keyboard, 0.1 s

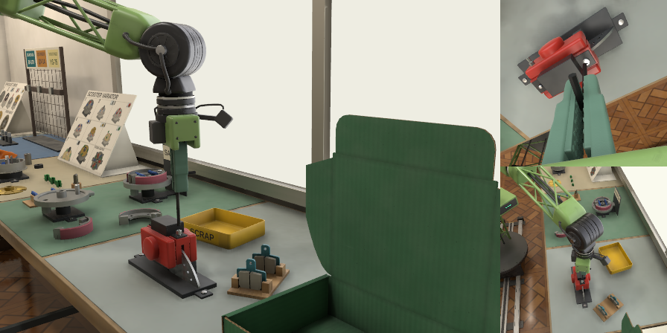R -125 234 862, 0 100 0, 38 0 -92, 4. Base. Camera 395, 0 21 98, 100 2 0

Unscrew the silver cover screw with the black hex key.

> a1 f2 x4
